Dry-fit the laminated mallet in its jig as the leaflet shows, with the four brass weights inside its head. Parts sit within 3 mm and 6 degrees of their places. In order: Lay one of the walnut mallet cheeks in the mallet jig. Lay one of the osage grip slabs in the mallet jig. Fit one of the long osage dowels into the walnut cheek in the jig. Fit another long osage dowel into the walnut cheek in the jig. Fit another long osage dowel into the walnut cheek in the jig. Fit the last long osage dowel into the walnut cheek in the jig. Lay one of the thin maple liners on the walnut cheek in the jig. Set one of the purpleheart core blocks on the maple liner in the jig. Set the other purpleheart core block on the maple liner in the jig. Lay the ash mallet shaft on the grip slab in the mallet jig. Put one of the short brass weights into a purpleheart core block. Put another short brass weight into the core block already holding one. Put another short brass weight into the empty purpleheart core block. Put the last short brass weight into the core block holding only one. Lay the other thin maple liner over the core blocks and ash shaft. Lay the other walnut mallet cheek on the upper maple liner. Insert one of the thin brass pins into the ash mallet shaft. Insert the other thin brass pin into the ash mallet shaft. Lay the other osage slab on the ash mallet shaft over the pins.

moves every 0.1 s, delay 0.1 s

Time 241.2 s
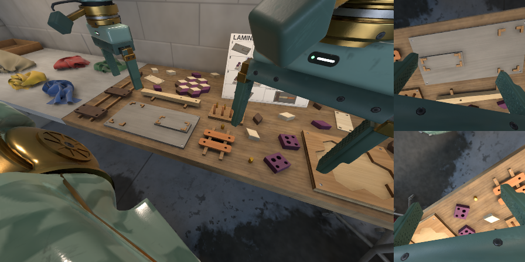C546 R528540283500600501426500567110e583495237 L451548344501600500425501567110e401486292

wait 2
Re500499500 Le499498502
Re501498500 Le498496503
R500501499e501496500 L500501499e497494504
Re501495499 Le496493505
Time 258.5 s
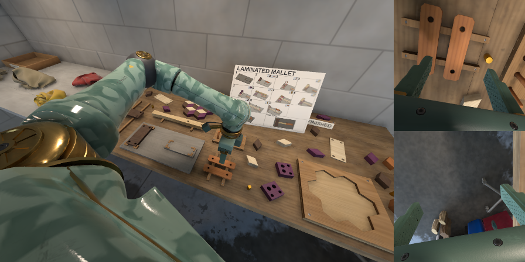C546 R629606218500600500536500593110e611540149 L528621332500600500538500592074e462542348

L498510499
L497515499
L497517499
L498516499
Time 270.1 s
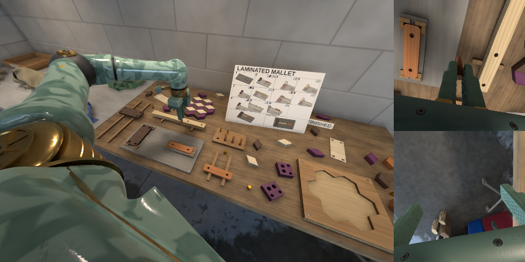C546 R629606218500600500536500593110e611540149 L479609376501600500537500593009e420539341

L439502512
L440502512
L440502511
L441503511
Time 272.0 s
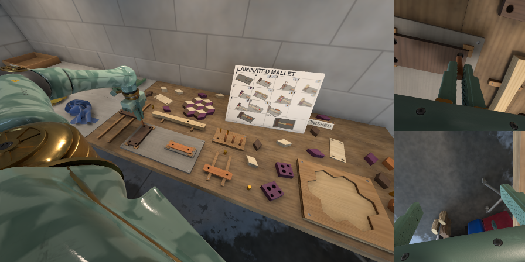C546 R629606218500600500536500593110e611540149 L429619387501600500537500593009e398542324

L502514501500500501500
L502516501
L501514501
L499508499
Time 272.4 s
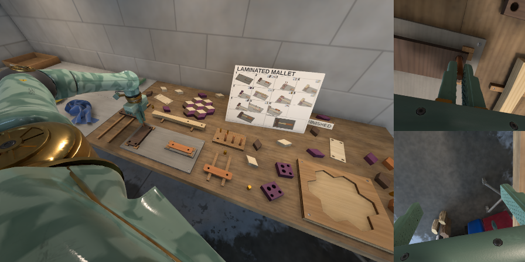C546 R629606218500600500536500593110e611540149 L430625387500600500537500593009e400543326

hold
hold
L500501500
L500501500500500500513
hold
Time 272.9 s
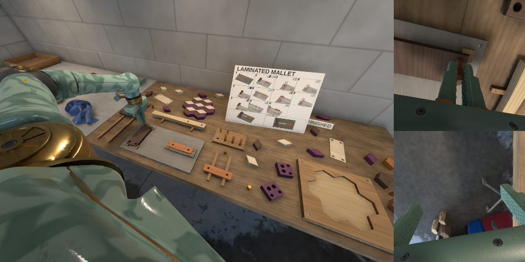C546 R629606218500600500536500593110e611540149 L430626387500600500537500593009e400543327

hold
hold
L500496500
L500483500
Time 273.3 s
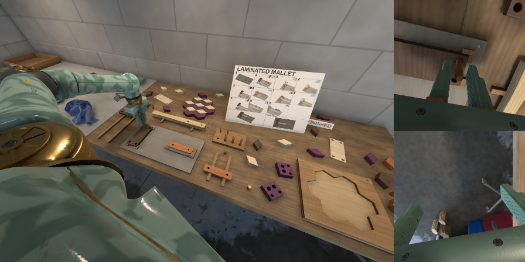C546 R629606218500600500536500593110e611540149 L430626387500600500537500593022e400543327

L501470500
L504468499
L511473497
L526481494
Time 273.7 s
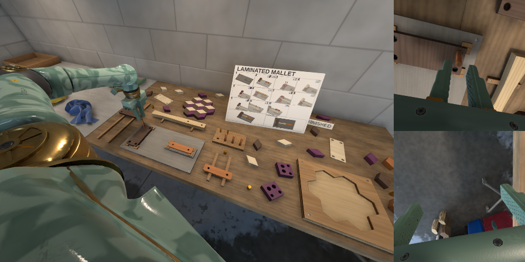C546 R629606218500600500536500593110e612540149 L430616387500600500537499593022e398542325

L542489491
L554495489
L560498487
L561499487e525497522
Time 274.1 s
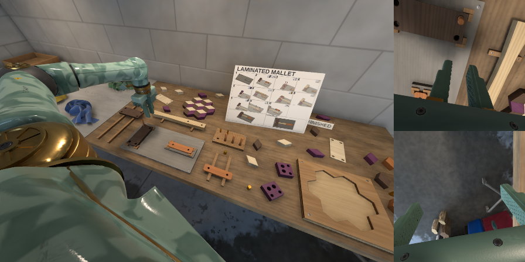C546 R629606218500600500536500593110e612540149 L447610383500600500537500593022e402542328

L561499487e529493522
L561498487e534495522
L561499486e537497521
L561500486e541496520
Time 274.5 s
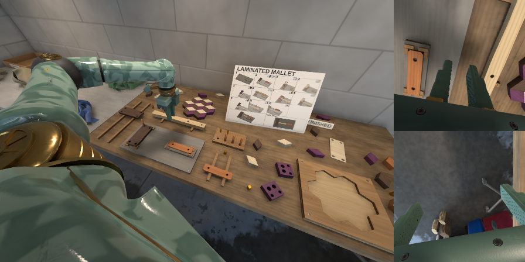C546 R629606218500600500536500593110e611540149 L477610377500600500537500593022e419540340

L561500487500501499500
L560499487
L560499486
L561499486
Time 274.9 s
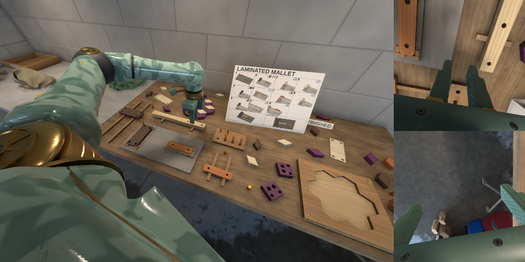C546 R629606218500600500536500593110e611540149 L503610371500600500538500593022e440539347

L561499487
L557502487e552498501
L551506488
L535511492
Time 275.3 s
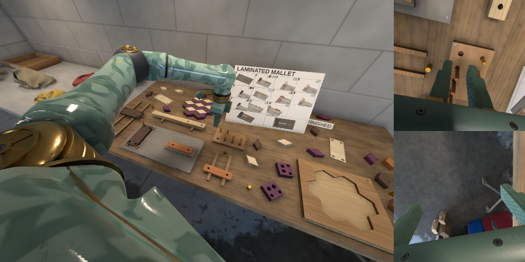C546 R629606218500600500536500593110e611540149 L529611365500600499538501593022e463539348

L519516496
L507511499
hold
hold
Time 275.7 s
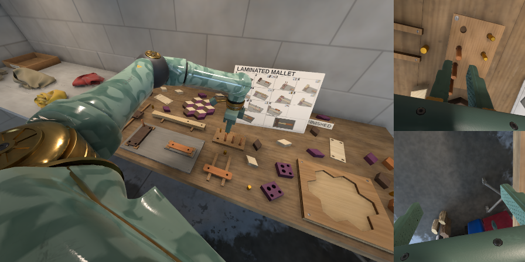C546 R629606218500600500536500593110e611540149 L537616363500600499538501593022e469542347

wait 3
L499500500
hold
L499500500
hold
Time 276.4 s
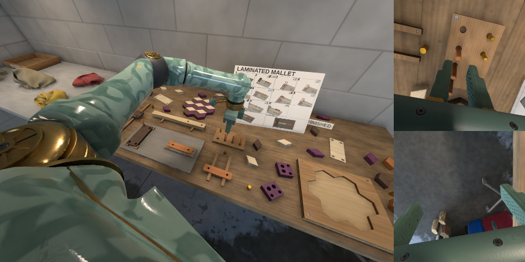C546 R629606218500600500536500593110e611540149 L536616363500600499538500593022e468542347

L499499500
L499500500500500500505
L498508499
L498516499501500500500
L498520499
L499520499
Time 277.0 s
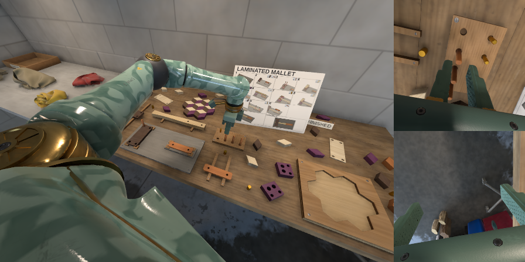C546 R629606218500600500536500593110e611540149 L536620363500600500538500593022e468545347

L499518499
L499513500
L499507499
hold
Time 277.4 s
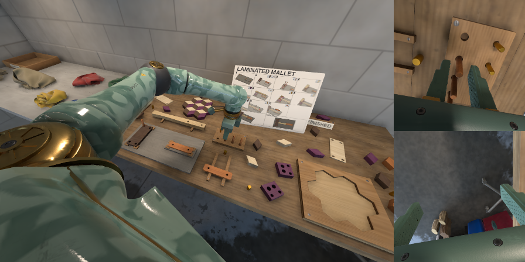C546 R629606218500600500536500593110e611540149 L535627363500600500538500593027e469548347

L500499500
hold
L500499500500500500473
hold
hold
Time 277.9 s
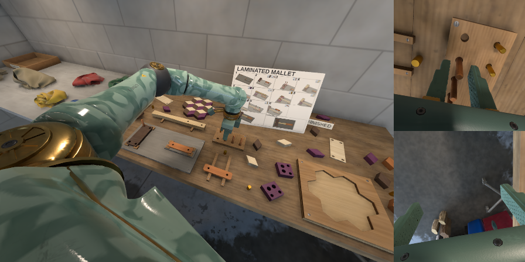C546 R629606218500600500536500593110e611540149 L535627363500600500538500593011e469548347

hold
L500497500
L500483500
L500469500
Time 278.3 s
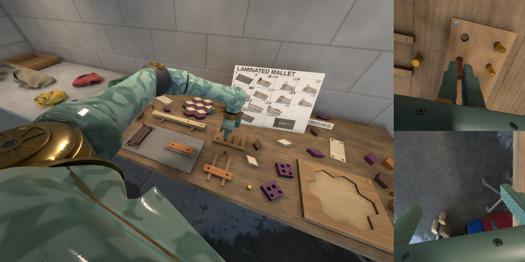C546 R629606218500600500536500593110e611540149 L535626363500600500538500593009e468547347

L499463499
L496466500
L484474504
L470483507e471487503
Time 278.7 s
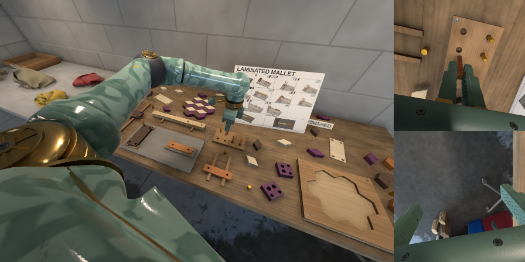C546 R629607218500600500536500593110e611540149 L534612363500600501538499592009e463539348

L454492509
L444497511
L440500512
L440502513
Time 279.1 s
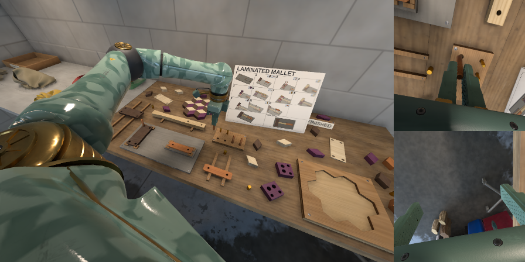C546 R629606218500600500536500593110e611540149 L514608367501600501538499593009e442537347

L440502513
L439502512
L439502512
L439501512
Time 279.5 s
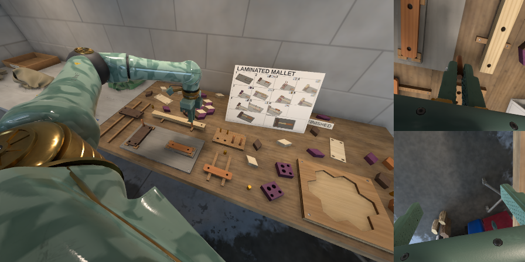C546 R629606218500600500536500593110e611540149 L488609373501600501538499593009e421540341

L439501513499499501500
L440502512
L440502512
L441502512
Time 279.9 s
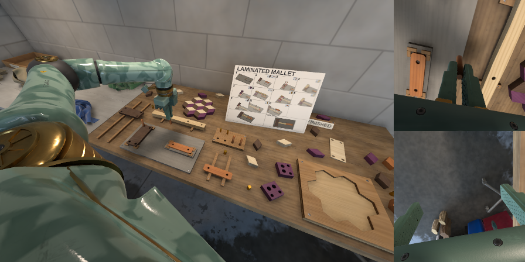C546 R629606218500600500536500593110e611540149 L462610379501600500537500593009e406541331

L444506511500500500500
L452512510
L469518506
L486520503
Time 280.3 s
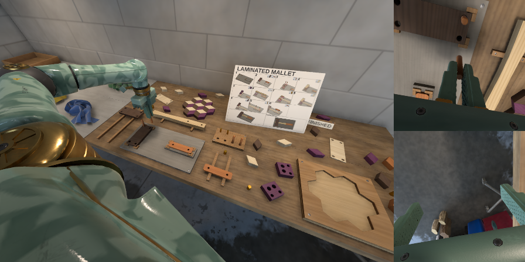C546 R629606218500600500536500593110e612540149 L439614384501600500537500593009e399542326

L496513501
L500504500
hold
hold
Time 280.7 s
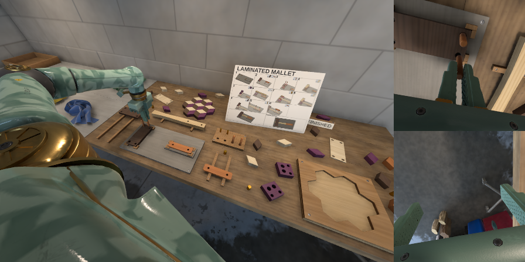C546 R629606218500600500536500593110e611540149 L437619384501600500537500593009e399542326

hold
hold
L501500500
L502500499
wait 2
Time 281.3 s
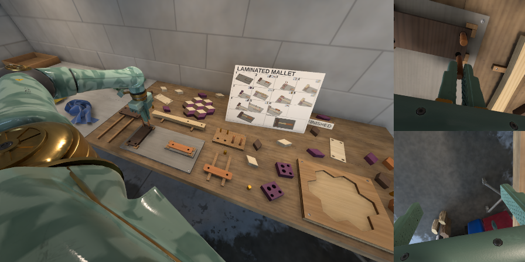C546 R629606218500600500536500593110e611540149 L438619384501600500537500593009e399542326

hold
L499507499
L499514499501500501500
L499516499
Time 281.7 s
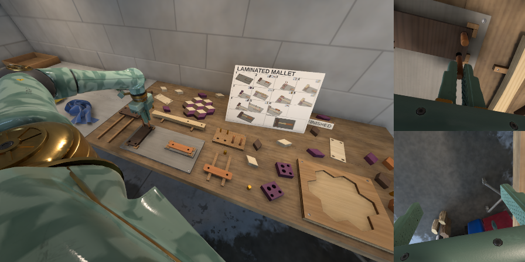C546 R629606218500600500536500593110e611540149 L438622384500600500537500593009e400543326

L500514499
L500508499
L500502500
hold
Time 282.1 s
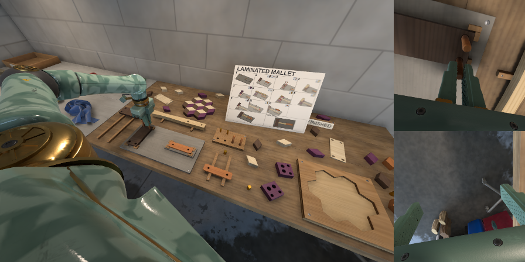C546 R629606218500600500536500593110e611540149 L438626383500600501537499593009e401543327

hold
L499501500500500500513
hold
hold
hold
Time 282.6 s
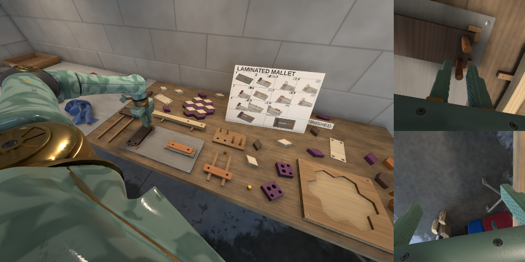C546 R629606218500600500536500593110e611540149 L438626383500600501537499593022e401543327

L500491500
L500476500
L503468499
L507470498
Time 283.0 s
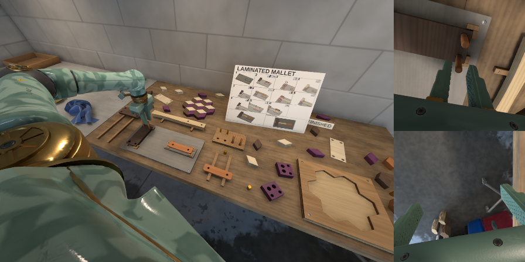C546 R629606218500600500536500593110e611540149 L438618383500600501537499593022e399542325

L519477496
L536485493
L550492490
L557497487e523496521
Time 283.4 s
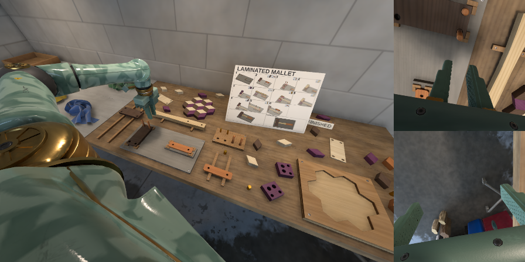C546 R629606218500600500536500593110e611540149 L452610380500600501537499593022e403542329

L560499486e529495523
L561498487e533495523
L561499486e536496522
L561499486500501499500e540496521
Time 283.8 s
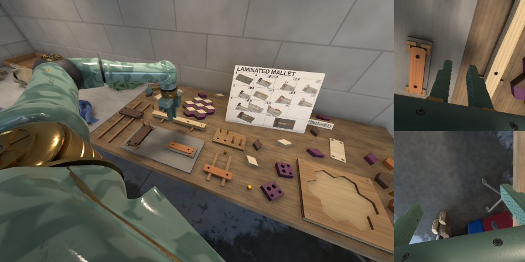C546 R629606218500600500536500593110e611540149 L478610374499600501537500593022e417540339

L561500486e543496519
L561500486e547497517
L561499487e551495514
L561499486
